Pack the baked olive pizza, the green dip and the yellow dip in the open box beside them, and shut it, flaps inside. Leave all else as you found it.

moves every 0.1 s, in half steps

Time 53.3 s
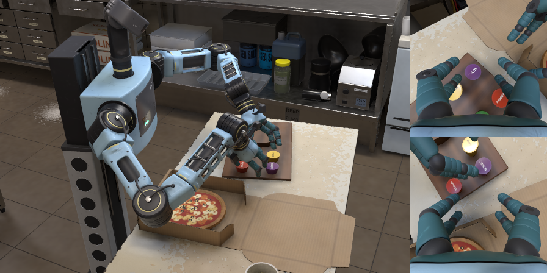C531 R532716560526586545576510436064t519460631i519540632m481540631r481460631e463700492 L547716582539570440417499445064t519540631i519459631m481460631r481540631e510678690

hold
L501498502
hold
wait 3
R499500503
L497500502
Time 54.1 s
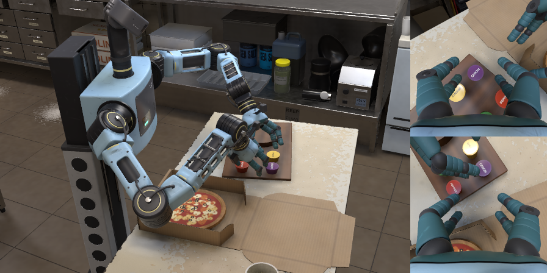C531 R532716561527585545576509436064t519460631i519540632m481540631r481460631e463701492 L547716582539569439416500446064t519540631i519459631m481460631r481540631e509678690

hold
hold
hold
B500499499
B499491494
B498477486
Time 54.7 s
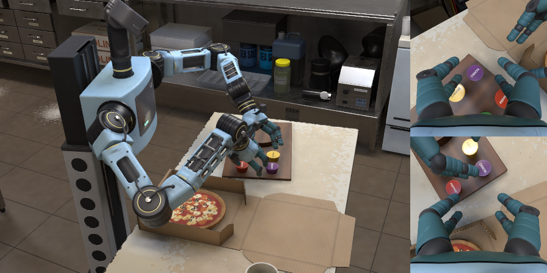C531 R532716560528585545576509435064t519460631i519540632m481540631r481460631e462701491 L547716581539569439416500446064t519540631i519459631m481460631r481540631e510678689

B497462476
B495450468
L497498492 B494444463
B494444463
B495450467
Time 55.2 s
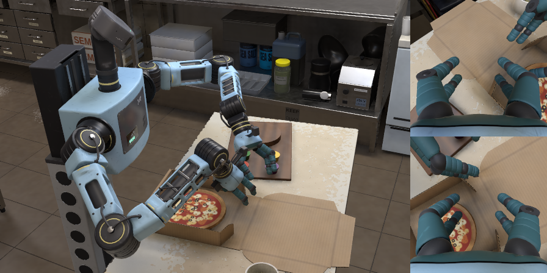C531 R519717523533585542568510427064t519460631i519540632m481540631r481460631e442701463 L536716542532569435410500456064t519540631i519459631m481460631r481540631e511678655

B496461475
B497476484
hold
hold
hold
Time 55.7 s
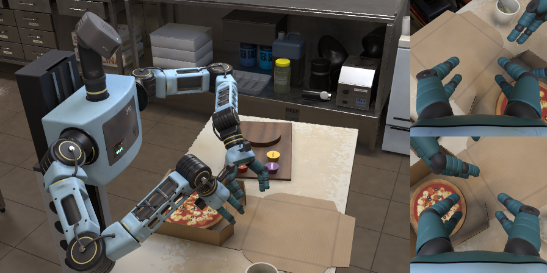C531 R511716508535585540564509424064t519460631i519540632m481540631r481460631e432701452 L530716527529569434408500460064t519540631i519459631m481460631r481540631e510678640

hold
hold
hold
hold
hold
